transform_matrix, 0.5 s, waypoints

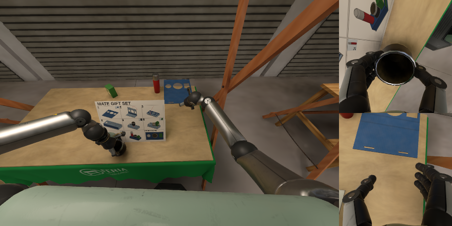R 732 -117 109, 57 5 -82, 25 -96 11, 89, tips 0 -55 145, 23 52 147, 0 52 147, -23 52 147. L 381 333 89, 9 -3 -100, -93 -35 -8, 69, tips 0 44 144, 23 -33 146, 0 -43 147, -23 -40 146. Base. Head 2 52. Camera 130 4 760, 61 2 -79, 3 -100 0
right matrix: 0.784 0.250 0.568 0.732 0.269 -0.962 0.053 -0.117 0.559 0.111 -0.821 0.109; gripper: 0.089; thumb: 0.000 -0.055 0.145; index: 0.023 0.052 0.147; middle: 0.000 0.052 0.147; ring: -0.023 0.052 0.147
left matrix: 0.349 -0.932 0.093 0.381 -0.935 -0.354 -0.032 0.333 0.063 -0.075 -0.995 0.089; gripper: 0.069; thumb: 0.000 0.044 0.144; index: 0.023 -0.033 0.146; middle: 0.000 -0.043 0.147; ring: -0.023 -0.040 0.146
base: 0.000 0.000 0.000
head: 0.033 0.908

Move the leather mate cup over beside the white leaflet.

right matrix: 0.784 0.250 0.568 0.732 0.269 -0.962 0.053 -0.118 0.559 0.111 -0.822 0.109; gripper: 0.090; index: 0.023 0.053 0.146; middle: 0.000 0.053 0.146; ring: -0.023 0.053 0.146
left matrix: 0.350 -0.932 0.093 0.381 -0.935 -0.354 -0.034 0.333 0.064 -0.075 -0.995 0.087; gripper: 0.073; thumb: 0.000 0.046 0.144; index: 0.023 -0.036 0.147; middle: 0.000 -0.045 0.147; ring: -0.023 -0.042 0.146
base: 0.000 0.000 -0.001
